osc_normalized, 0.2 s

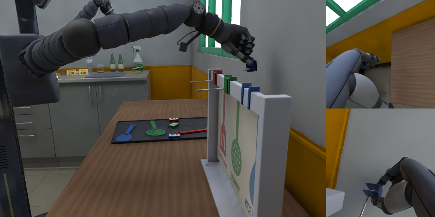R 632 -629 323, 37 -65 -67, 88 47 3, 6, tips 16 31 124, 17 59 126, 7 45 63, -10 43 56, -22 42 51. L 527 307 438, 0 0 -100, -100 0 0, 96, tips 15 12 123, 21 -106 124, 4 -106 125, -13 -107 122, -28 -104 102. Base. Camera 59 -1209 377, 42 87 -24, 90 -44 -3

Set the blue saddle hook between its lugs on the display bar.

[-0.156, -0.269, 0.092, 0.018, 0.018, -0.182, 1.00, 0.000, 0.000, 0.000, 0.000, 0.000, 0.000, 0.000, 0.000, 0.000, 0.000, 0.000, 0.000, 0.000, 0.000, 0.000, 0.000, 0.000, 0.000, 0.000, 0.000, 0.000, -1.00, 0.000, 0.000, 0.000, 0.000, 0.000, 0.000, 0.000, 0.000, 0.000, 0.000, 0.000, 0.000, 0.000, 0.000, 0.000, 0.000, 0.000, 0.000]
